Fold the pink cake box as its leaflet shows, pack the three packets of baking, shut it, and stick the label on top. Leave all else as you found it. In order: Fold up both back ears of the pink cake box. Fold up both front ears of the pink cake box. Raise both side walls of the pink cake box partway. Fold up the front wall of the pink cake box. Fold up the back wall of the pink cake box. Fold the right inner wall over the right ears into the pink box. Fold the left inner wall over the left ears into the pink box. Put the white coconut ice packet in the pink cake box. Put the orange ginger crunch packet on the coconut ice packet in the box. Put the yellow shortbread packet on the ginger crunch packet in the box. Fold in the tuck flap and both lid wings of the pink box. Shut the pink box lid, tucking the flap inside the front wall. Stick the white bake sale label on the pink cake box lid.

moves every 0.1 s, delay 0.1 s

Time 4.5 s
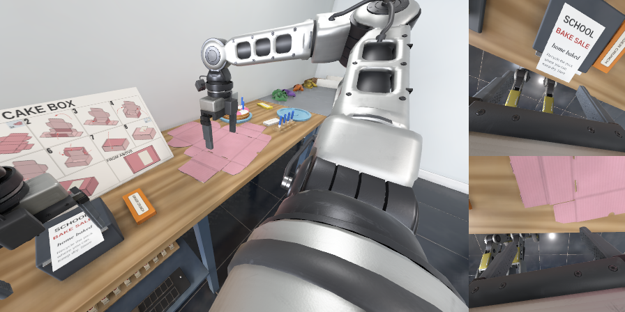C535 R494559355500600500552500585110e562496331 L430571279500600500552500585110e405526211 E442535

hold
R500498500 L500498500
R500492500e500492500 L500492500e500492500
R500484500e500483500 L500483500e500483500
R500477500e500478500 L500477500e500477500
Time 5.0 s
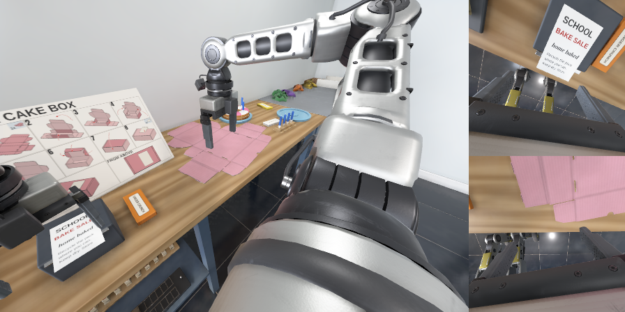C535 R494558355500600500552500585110e562497330 L430571279500600500552500585110e405526211 E442535

R500473500e500477499 L500473500e500476500
R500475500e500478499 L500476500e500478500
R500479500e500479500 L500480500e500480500
R500479500e500479500 L500480500e500479500
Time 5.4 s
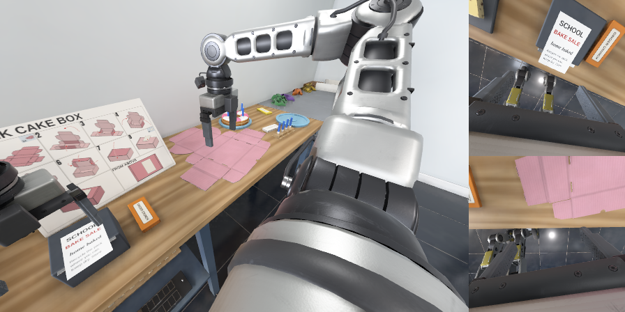C535 R494557355500600500552500585110e562497330 L430569279500600500552500585110e405526212 E442535

R500479500e500479500 L500479500e500479500
R500480500e500479500 L500479500e500479500
R500481500e500480500 L500481500e500480500
R500485500e500482501 L500485500e500482500
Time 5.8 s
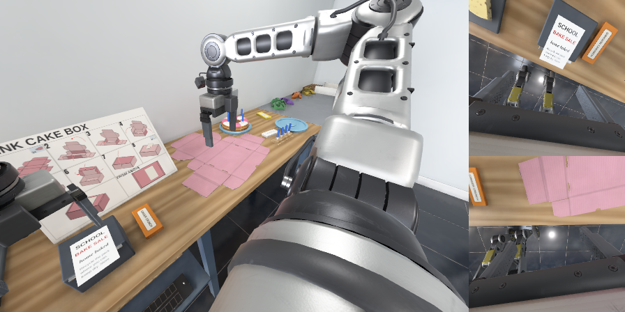C535 R494557355500600500552500585110e562497330 L430570279500600500552500585110e405526212 E442535

R500492500e500487502 L500492500e499489500
hold
hold
hold
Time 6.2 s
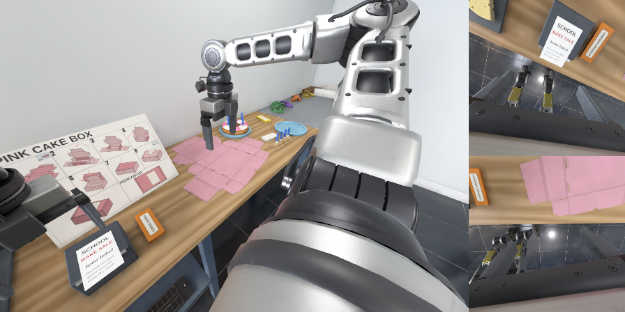C535 R494559355500600500552500585110e562496331 L430572279500600500552500585110e405526211 E442535

hold
hold
B500500498
B500500493
B500500486
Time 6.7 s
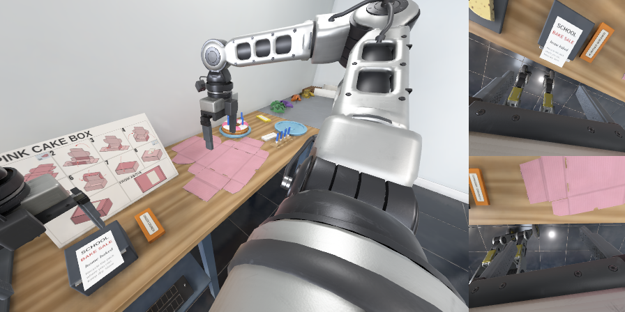C535 R494559355500600500552500585110e562496331 L430572279500600500552500585110e405526211 E442535

B500500479
R501500500 B500500472
B500500466
B500500460
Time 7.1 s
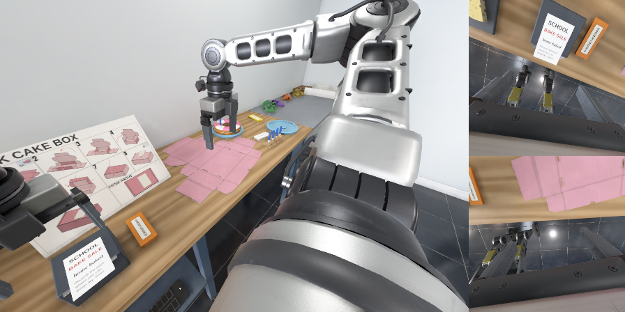C535 R494559355500600500552500585110e562496331 L430572279500600500552500585110e405526211 E442535

L501500501 B500500454
B500500449
R501500500 B500500443
B500500438
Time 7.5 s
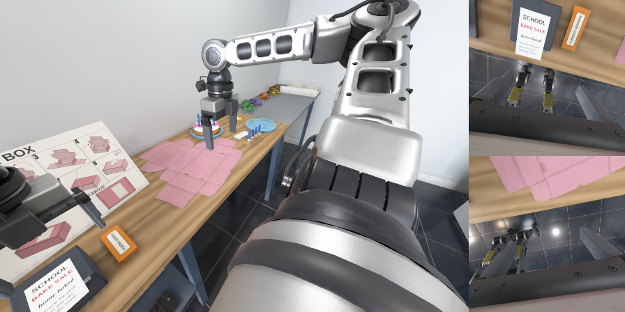C535 R494559355500600500552500585110e562496331 L430572279500600500552500585110e405526212 E442535

B500500434
B500500430
B500500426
B500500422
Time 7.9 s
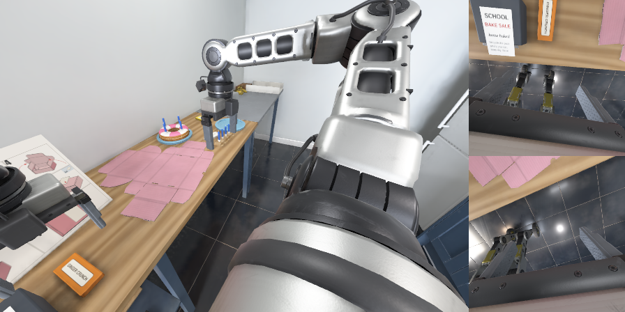C535 R495559355500600500552500585110e562497331 L430572279500600500552500585110e405526212 E442535

R501500500 B500500420
B500500418
B500500416
B500500415
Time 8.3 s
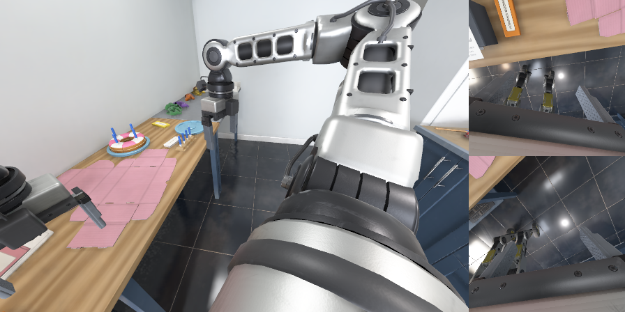C535 R495559355500600500552500585110e562497330 L430572279500600500552500585110e405526212 E442535

B500500414
B500500414
B500500414
B500500415
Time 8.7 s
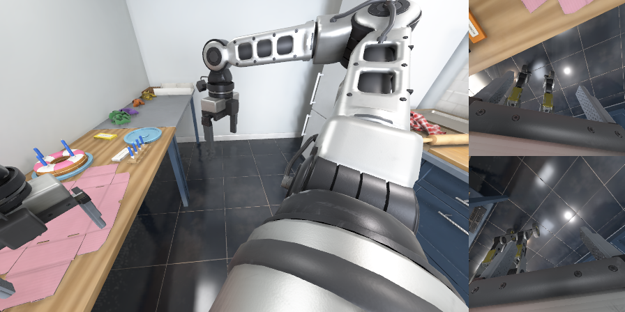C535 R495559355500600500552500585110e563497330 L430572279500600500552500585110e405526212 E442535

B500500417
B500500419
B500500422
B500500424
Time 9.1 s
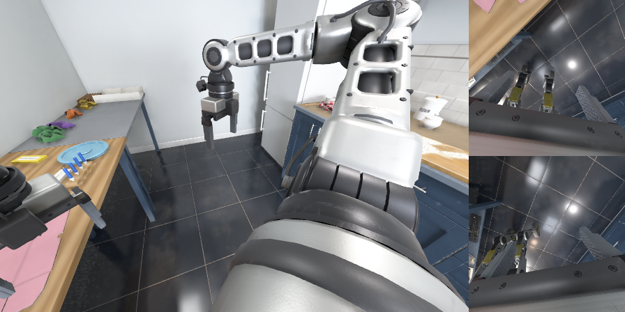C535 R495559355500600500552500585110e566497329 L430572279500600500552500585110e405526215 E442535

B500500428
B500500432
B500500436
B500500441
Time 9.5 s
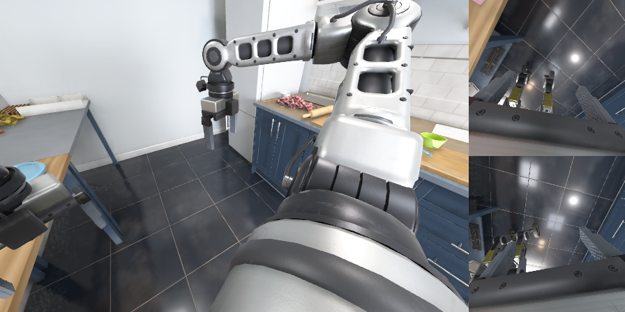C535 R495559355500600500552500585110e565497329 L430572279500600500552500585110e405526214 E442535

R499500500 B500500446
B500500452
B500500458
B500500464
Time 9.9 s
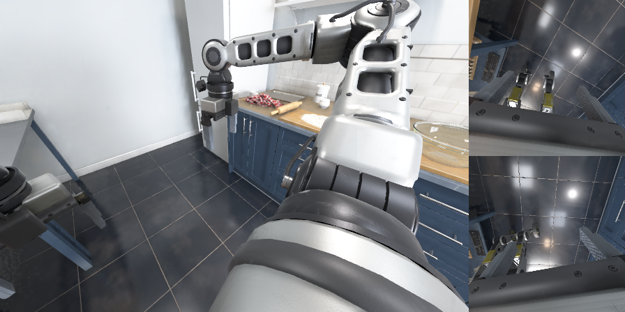C535 R495559355500600500552500585110e564497330 L430572279500600500552500585110e405526213 E442535

B500500470
B500500476
R499500500 L499500499 B500500483
B500500489
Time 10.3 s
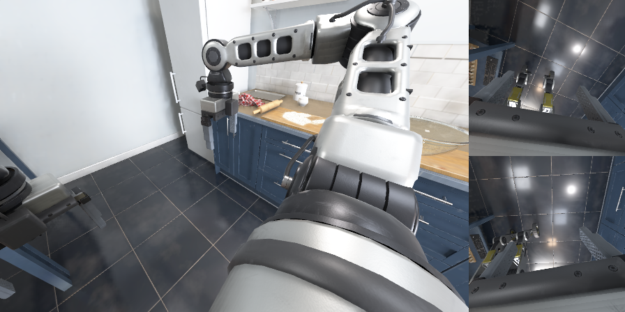C535 R495559355500600500552500585110e562497331 L430572279500600500552500585110e405526212 E442535

hold
B504500500
B511500501
B519500500
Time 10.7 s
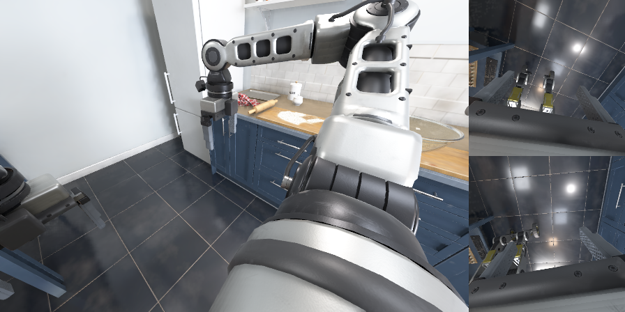C535 R494559355500600500552500585110e562496331 L430572279500600500552500585110e405526212 E442535

B526500500
R499500500 B533500500
B539500500
B546500500
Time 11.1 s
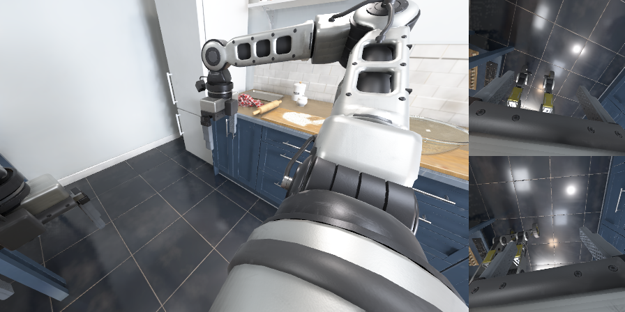C535 R494559355500600500552500585110e562496331 L430572279500600500552500585110e405526212 E442535

B551500500
B556500500
B561500501
B565500501
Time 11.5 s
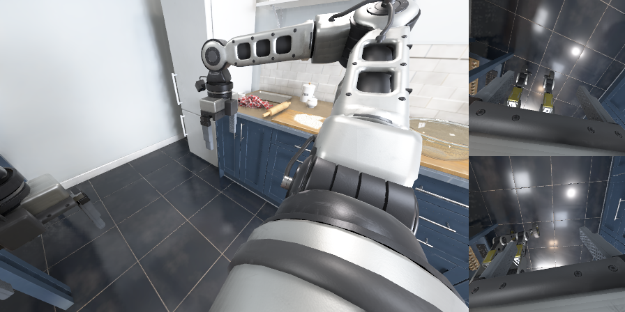C535 R494559355500600500552500585110e562496331 L430572279500600500552500585110e405526212 E442535

B568500500
B570500500
B571500501
B572500501
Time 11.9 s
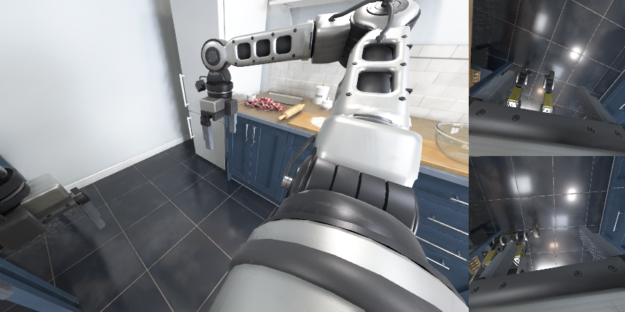C535 R494559355500600500552500585110e562496331 L430572279500600500552500585110e405526211 E442535

B573500500
B573500500
B571500500
B569500501
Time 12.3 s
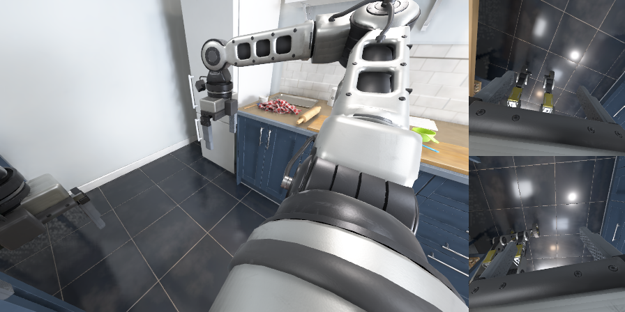C535 R494559355500600500552500585110e562496331 L430572279500600500552500585110e405526211 E442535

B566500501
B563500500
B559500500
B554500500
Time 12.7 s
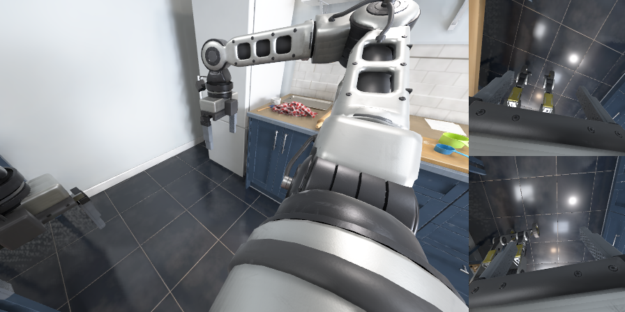C535 R494559355500600500552500585110e562496331 L430572279500600500552500585110e405526211 E442535

B548500501
B542500500
B536500500
B529500500
